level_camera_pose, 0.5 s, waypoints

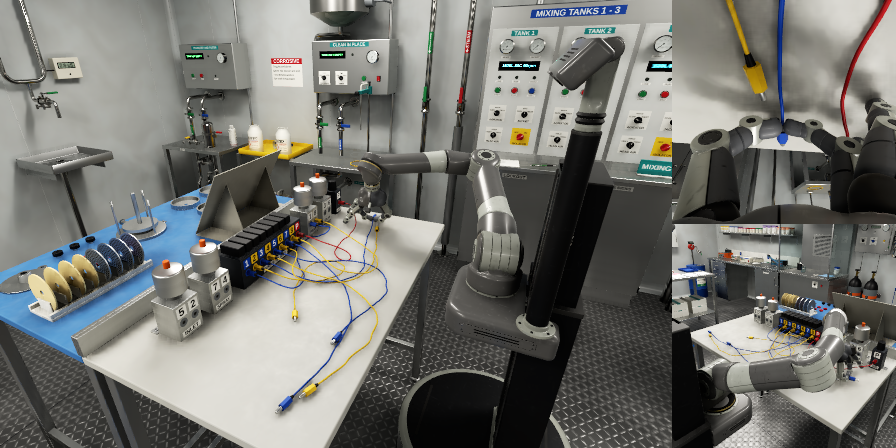R 143 648 1418, 8 94 33, -95 -3 31, 0, tips 0 -15 157, 30 110 168, 0 9 160, -30 110 168. Base. Camera 668, -1 42 91, 100 2 0
R536662605508594533405497531000t500500500i500500500m500500500r500500500 B500500500

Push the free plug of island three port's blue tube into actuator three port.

R529651600501594533402495517000t500502499i500498501m500497498r500498501
